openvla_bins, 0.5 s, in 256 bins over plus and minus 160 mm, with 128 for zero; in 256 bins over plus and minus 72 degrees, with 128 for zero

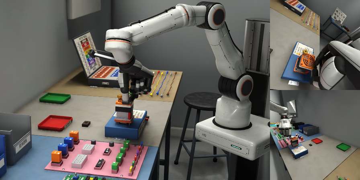R -16 51 1471, -1 96 29, 44 -26 86, 2, tips 21 50 154, 25 84 155, 9 63 90, -14 60 80, -31 59 72. Base. Camera 1434, 1 -96 -29

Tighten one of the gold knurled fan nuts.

128 128 129 128 101 120 14 124 110 135 126 143 134 128 127 129 128 128 128 128 128 128 128 128 128
